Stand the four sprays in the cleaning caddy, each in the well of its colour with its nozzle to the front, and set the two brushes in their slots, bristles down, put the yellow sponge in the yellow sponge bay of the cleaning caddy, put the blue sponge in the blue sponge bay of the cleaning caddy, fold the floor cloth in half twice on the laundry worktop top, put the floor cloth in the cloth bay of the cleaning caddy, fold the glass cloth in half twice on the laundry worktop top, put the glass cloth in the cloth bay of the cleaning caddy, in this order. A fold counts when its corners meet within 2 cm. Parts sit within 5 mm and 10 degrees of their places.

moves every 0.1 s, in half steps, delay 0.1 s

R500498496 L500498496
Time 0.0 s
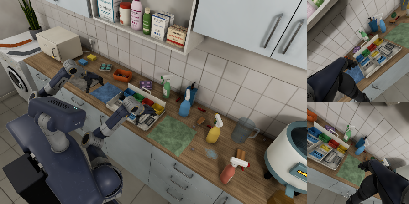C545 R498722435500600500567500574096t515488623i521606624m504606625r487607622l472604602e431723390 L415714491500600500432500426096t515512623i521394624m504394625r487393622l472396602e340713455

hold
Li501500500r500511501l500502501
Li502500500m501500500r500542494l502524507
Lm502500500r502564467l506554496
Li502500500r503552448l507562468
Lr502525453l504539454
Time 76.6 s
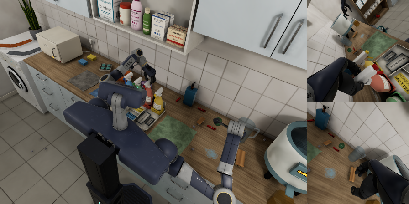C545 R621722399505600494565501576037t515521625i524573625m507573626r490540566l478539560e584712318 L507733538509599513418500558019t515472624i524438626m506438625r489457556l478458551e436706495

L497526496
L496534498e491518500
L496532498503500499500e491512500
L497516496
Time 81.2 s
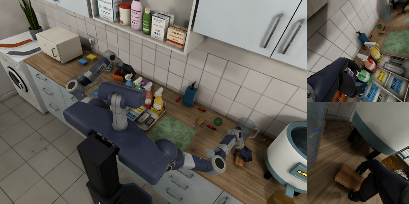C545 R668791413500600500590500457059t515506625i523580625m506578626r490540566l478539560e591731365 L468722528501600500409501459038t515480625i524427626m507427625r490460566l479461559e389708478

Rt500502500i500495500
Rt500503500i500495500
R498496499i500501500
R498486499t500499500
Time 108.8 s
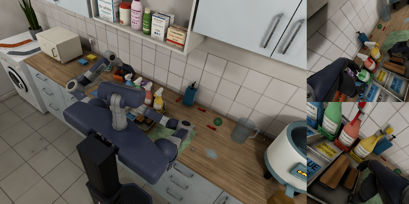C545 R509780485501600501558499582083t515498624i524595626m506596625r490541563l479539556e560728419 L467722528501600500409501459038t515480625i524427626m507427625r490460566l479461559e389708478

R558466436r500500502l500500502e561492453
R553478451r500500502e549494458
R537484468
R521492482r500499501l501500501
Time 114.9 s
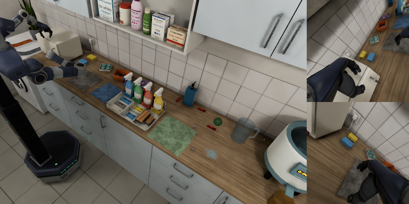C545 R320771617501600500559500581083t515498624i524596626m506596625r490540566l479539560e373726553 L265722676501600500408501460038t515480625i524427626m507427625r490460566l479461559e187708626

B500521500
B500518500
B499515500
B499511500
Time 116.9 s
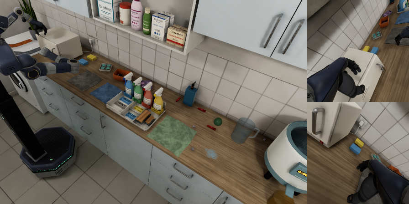C545 R305771628501600500559500581083t515498624i524596626m506596625r490540566l479539560e356726565 L249722687501600500408501460038t515480625i524427626m507427625r490460566l479461559e171708638

B500510500
B500510500
B500511500
B500511500
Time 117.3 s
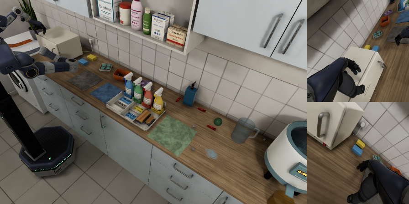C545 R301771630501600500559500581083t515498624i524596626m506596625r490540566l479539560e353726568 L246722690501600500408501460038t515480625i524427626m507427625r490460566l479461559e167708641

B500511500
B500510500
B500510499
B500510500
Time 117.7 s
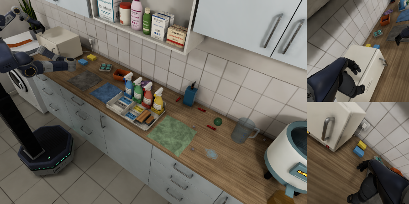C545 R297771633501600500559500581083t515498624i524596626m506596625r490540566l479539560e349726570 L242722693501600500408501460038t515480625i524427626m507427625r490460566l479461559e163708643

B500510500
B500510500
B500509500
B500508500
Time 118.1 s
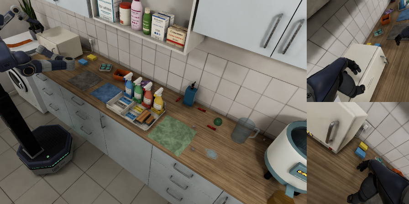C545 R294771636501600500559500581083t515498624i524596626m506596625r490540566l479539560e345726573 L239722695501600500408501460038t515480625i524427626m507427625r490460566l479461559e160708646

B500508500
B500508500
B500507500
B500505500
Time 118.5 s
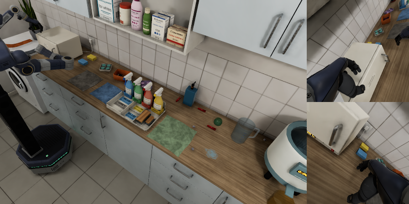C545 R291771638501600500559500581083t515498624i524596626m506596625r490540566l479539560e342726575 L236722697501600500408501460038t515480625i524427626m507427625r490460566l479461559e157708648

B500505500
B500504500
B500503500
B500502500
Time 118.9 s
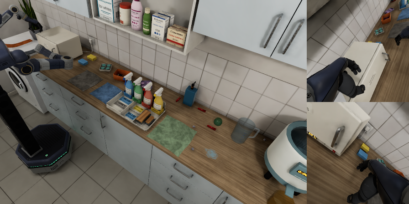C545 R289771639501600500559500581083t515498624i524596626m506596625r490540566l479539560e341726576 L234722699501600500408501460038t515480625i524427626m507427625r490460566l479461559e155708650

hold
B500501500
hold
hold
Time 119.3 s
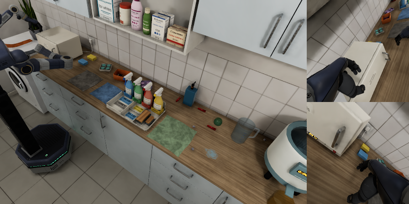C545 R289771639501600500559500581083t515498624i524596626m506596625r490540566l479539560e340726577 L234722699501600500408501460038t515480625i524427626m507427625r490460566l479461559e155708650

hold
hold
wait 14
R512500506t500498500i500502500m500502500
R529502518
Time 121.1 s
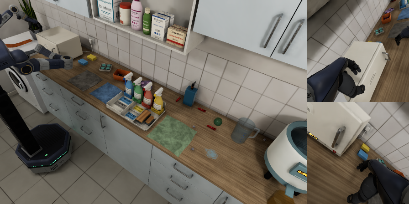C545 R289771639501600500559500581083t515498624i524596626m506596625r490540566l479539560e340726577 L234722699501600500408501460038t515480625i524427626m507427625r490460566l479461559e155708650

R548504534
R560506549e514492487
R577508560e514490487
R589510567e511496488
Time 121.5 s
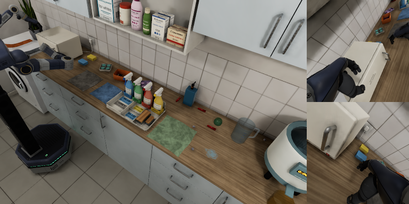C545 R298772647501600500559500581087t515496624i524598626m506598625r490540566l479539560e342725574 L234722699501600500408501460038t515480625i524427626m507427625r490460566l479461559e155708650

R592510571e505496496
R590510574e495494509
R583510579502502501500e483494523
R575510585e472492537
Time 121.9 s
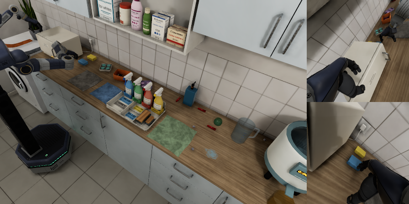C545 R318775663500600499559500581087t515496624i524598626m506598625r490540566l479539560e343724574 L234722699501600500408501460038t515480625i524427626m507427625r490460566l479461559e155708650

R561512582
R547516570
R530520547503502499500
R514522525
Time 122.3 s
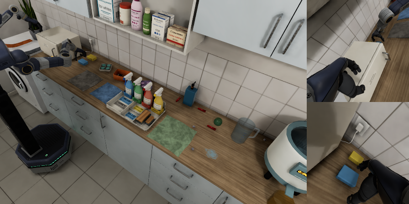C545 R332778681500600499560501580087t515496624i524598626m506598625r490540566l479539560e336723582 L234722699501600500408501460038t515480625i524427626m507427625r490460566l479461559e155708650

R504514509
R500504500
hold
hold
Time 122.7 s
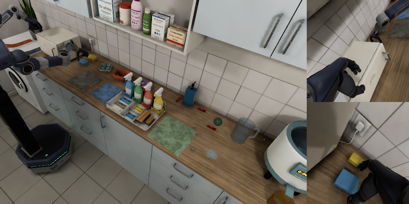C545 R334781685500600500561500580087t515496624i524598626m506598625r490540566l479539560e332724585 L234722699501600500408501460038t515480625i524427626m507427625r490460566l479461559e155708650

hold
R496512503500498500500t500509500i500492500m500491500
R491526509t500512500i500489500m500488500
R491538509500498500500t499511500i500489500m500488500
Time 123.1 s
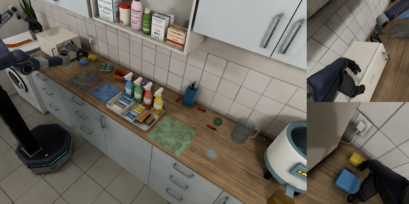C545 R334784686500600500560500580078t516500625i524593626m506594625r490540566l479539560e332724585 L234722699501600500408501460038t515480625i524427626m507427625r490460566l479461559e155708650

R494542503t499510500i500490500m500490500
R498540499t500504500i500499500m500498500r500500499l500500499
R499532497t500501500i500498500m500497500r500500499l500500499
R500518496t500501500i500499500
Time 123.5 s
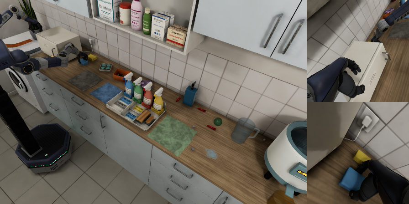C545 R333793687500600500559500580058t515510625i524584626m506584625r490540566l479539559e327728587 L234722699501600500408501460038t515480625i524427626m507427625r490460566l479461559e155708650

Rt500506500i500495500m500495500r500500499
Rt501512499i499493499m500494499r500500497l501500497
Rt501513499i499493499m500493499
Rt501512499i499493500m500493499r500500497
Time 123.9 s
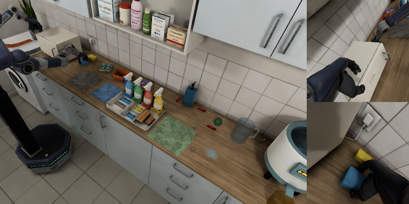C545 R333794687500600500559500581053t515513625i524581626m506581625r490540565l479539558e327729587 L234722699501600500408501460038t515480625i524427626m507427625r490460566l479461559e155708650

Rt500507499r500500497l501500498
Rt500504500i500496500l500500498
Rt500503500r500500497
Rt500502500m500497500r500501498l500501499
Rt500502500m500498500r500502500l500501500
Rt500502500r500501502l500501501
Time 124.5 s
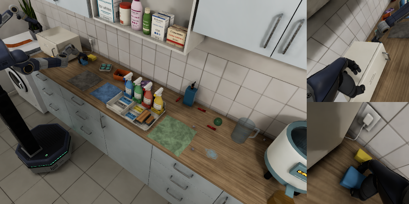C545 R333794687500600500559500580045t515516625i523577625m507577625r490540559l479540554e327729587 L234722699501600500408501460038t515480625i524427626m507427625r490460566l479461559e155708650

Rt500502500l500500502
Rt500502500i500498500r500500503l500499502
R499496497l500499502
R499486497i500499500r500500502e501488503
R499474497t500502500m500499500l501500502
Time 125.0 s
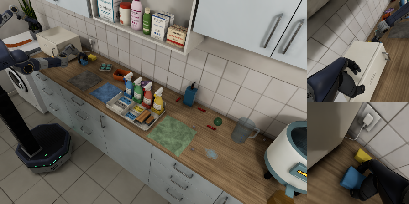C545 R333794687500600500559500580047t515514625i523577625m507577625r490541562l478540556e327729588 L234722699501600500408501460038t515480625i524427626m507427625r490460566l479461559e155708650

R502468496r500499501
R500470496
R500482496r500500501
hold
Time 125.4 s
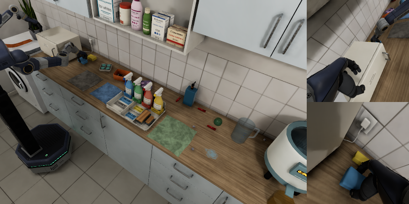C545 R333788687500600500559500581049t515513625i523577626m507577625r490540564l479539558e328726587 L234722699501600500408501460038t515480625i524427626m507427625r490460566l479461559e155708650

hold
hold
hold
R504482493500494500500
R512468486500488500500
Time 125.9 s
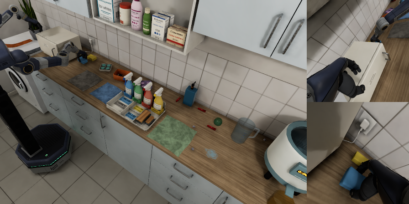C545 R333787687500600500559500581049t515513625i523578626m507577625r490541565l479539558e329726587 L234722699501600500408501460038t515480625i524427626m507427625r490460566l479461559e155708650

R530458468500480500500
R548458451500470500500
R563460440500460500500e568492430
R568464434499456502500
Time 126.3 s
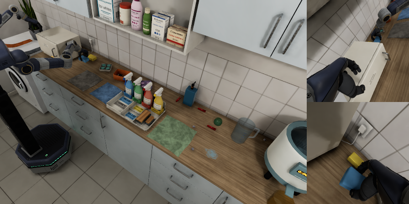C545 R341779680501600500543500590049t515513625i523578626m507577625r490541565l479539558e339725579 L234722699501600500408501460038t515480625i524427626m507427625r490460566l479461559e155708650

R566468435499460502500
R558472440502464501500
R546480454500474500500
R532488469499486502500
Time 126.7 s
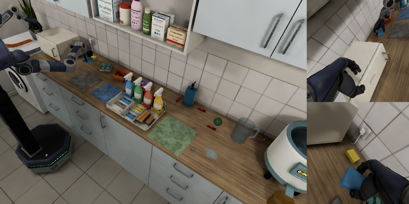C545 R354772667501600501515499599049t515513625i523578626m507577625r490541565l479539558e350725563 L234722699501600500408501460038t515480625i524427626m507427625r490460566l479461559e154708650

R516494483499494502500
hold
R499498497
hold
B500499499
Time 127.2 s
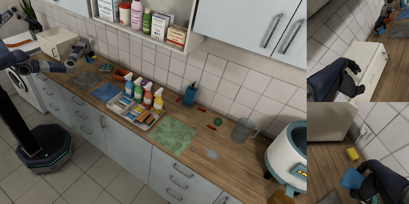C545 R357771664500600500511500599049t515513625i523578626m507577625r490541565l479539558e351725560 L234722699501600500408501460038t515480625i524427626m507427625r490460566l479461559e155708650

B498495490
B495489473
B492481456
B489476445
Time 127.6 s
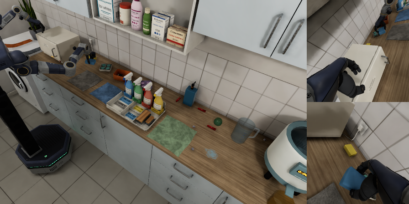C545 R365771655500600499516501599049t515513625i523578626m507577625r490541565l479539558e353725553 L243722696501600500406501465038t515480625i524427626m507427625r490460566l479461559e160708651

B488474440
B489475442
B491479452
B493486467
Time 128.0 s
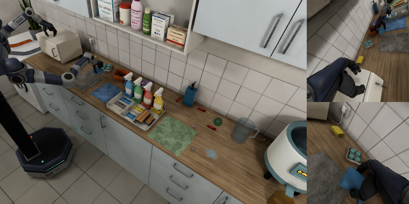C545 R389771617499600500534500594049t515513625i523578626m507577625r490541565l479539558e359725521 L277721679500600501402500483038t515480625i524427626m507427625r490460566l479461559e185708651

B497493485
B501496490
B504493480
B505487463
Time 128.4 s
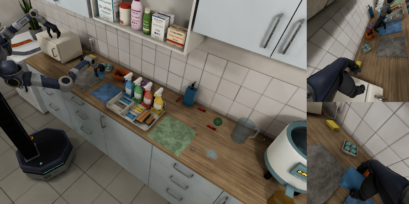C545 R394771606500600500539500592049t515513625i523578626m507577625r490541565l479539558e359725509 L286722675501600500401501488038t515480625i524427626m507427625r490460566l479461559e195708650

B507480450
B509476440
B509474434
B509473432
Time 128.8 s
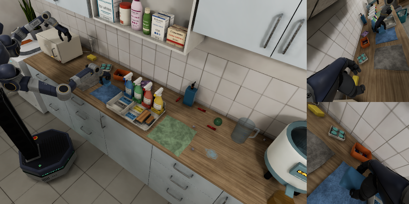C545 R414771574500600500553500585049t515513625i523578626m507577625r490541565l479539558e362725487 L318721659501600500400501504038t515480625i524427626m507427625r490460566l479461559e221708651

B509474434
B508478441
B506482451
B505486464
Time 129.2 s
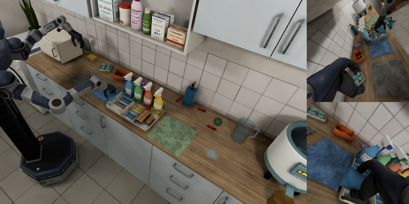C545 R429771533500600500568500573049t515513625i523578626m507577625r490541565l479539558e362725457 L351722635501600500403500523038t515480625i524427626m507427625r490460566l479461559e255708645

B503492480
hold
hold
hold
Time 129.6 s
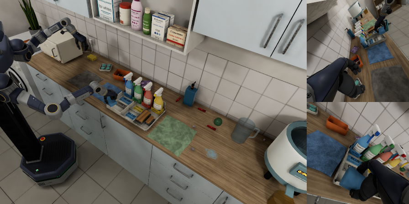C545 R431771522500600500572500569049t515513625i523578626m507577625r490541565l479539558e360725446 L359721627500600500404500529038t515480625i524427626m507427625r490460566l479461559e267708641

hold
hold
hold
hold
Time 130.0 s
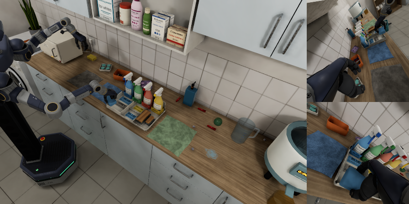C545 R431771523500600500572500569049t515513625i523578626m507577625r490541565l479539558e360725446 L359722628501600500404501528038t515480625i524427626m507427625r490460566l479461559e266708642

hold
hold
L495508513500496500500t500506500i500493500m500493500
L494520533500490500500t500515500i500485500m500485500
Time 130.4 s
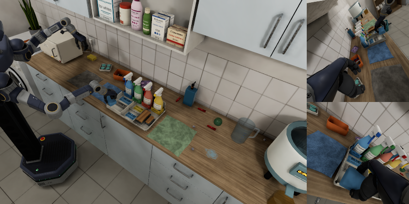C545 R431771522500600500572500569049t515513625i523578626m507577625r490541565l479539558e360725446 L359722629501600500404501528039t515480625i524427626m507426625r490460566l479461559e266708642

L492534559500482500500t500522500i500478500m500478500
L489546582500474500500t500519500i500482500m500482500e480518499
L487556599500464500500i500490499e472522497
L485562607500456500500e479526496
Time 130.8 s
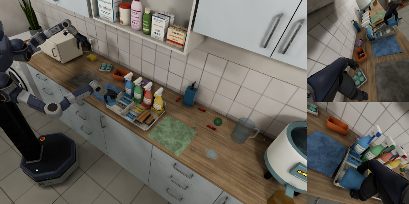C545 R431771522500600500572500569049t515513625i523578626m507577625r490541565l479539558e360725446 L357731644500600499401500512083t515502625i524404626m507404626r490460566l479461559e262712641

L485564610500452500500e484522496
L486564608503452499500
L487562606503450499500
L487562606502448501500
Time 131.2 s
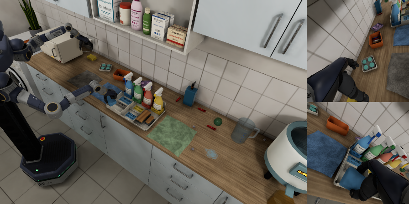C545 R431771523500600500572500569049t515513625i523578626m507577625r490541565l479539558e360725446 L354745669500600499403500476087t515505625i524403625m507402625r490460566l479461559e258717640

L487564606502450501500e519512499
L487568604503450499500e525512500
L487570604503452499500e537512499
L488572600503454499500e550510499
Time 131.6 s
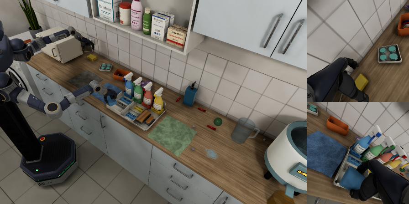C545 R431771523500600500572500569049t515513625i523578626m507577625r490541565l479539558e360725446 L352760692500600499419500441087t515504625i524403625m507402625r490460566l479461559e262721640

L490576587503460499500
L493574569503468499500
L496560543503478499500
L497542519503488499500
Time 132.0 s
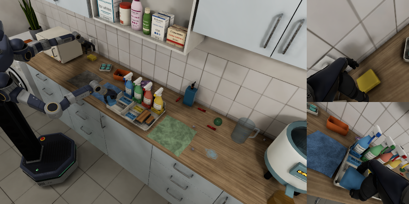C545 R431771523500600500572500569049t515513625i523578626m507577625r490541565l479539558e360725446 L350777711500600499438499422087t515504625i524403625m507402625r490460566l479461559e273724639

L500518504501494498500
hold
L500498496
L500498496502500501500
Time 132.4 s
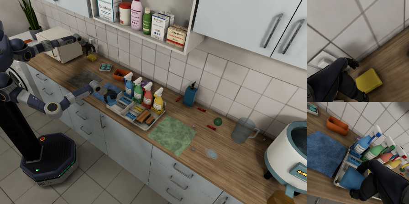C545 R431771522500600500572500569049t515513625i523578626m507577625r490541565l479539558e360725446 L350781712500600500441500419087t515504625i524403625m507402625r490460566l479461559e276726638

hold
hold
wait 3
L500496496
hold
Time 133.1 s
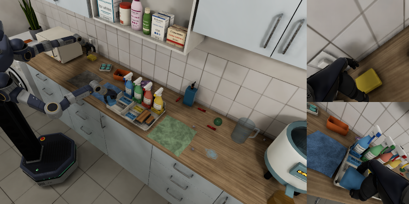C545 R431771522500600500572500569049t515513625i523578626m507577625r490541565l479539558e360725446 L350782712500600500441500419087t515504625i524403625m507402625r490460566l479461559e276726638

hold
hold
L499510493t500493500i500509500m500508500
L500526491t500490500i500513500m500512500
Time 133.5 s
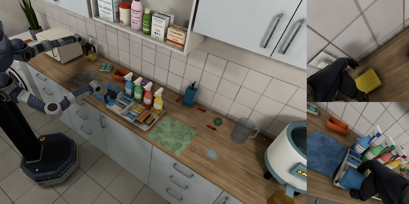C545 R431771523500600500572500569049t515513625i523578626m507577625r490541565l479539558e360725446 L350782712500600500441500419087t515504625i524403625m507402625r490460566l479461559e276726638

L500538491t500490499i500512500m500512500
L499540493t500491499i500505500m500510500
L498538495t500492500i500505500m500505500
L497530496t500496500m500504500
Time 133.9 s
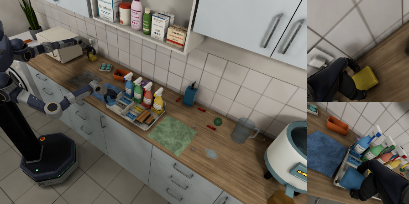C545 R431771523500600500572500569049t515513625i523578626m507577625r490541565l479539558e360725446 L350789711500600500441500419062t515493624i524415625m507415625r490460566l479461559e277729637

L497516496i500502500m500501500
Lt500494500i499503500m500504499r500500499l500499499
Lt500488499i499506500m500507499r500500497l500500497
Lt501487499i499507500m500508499l501500497
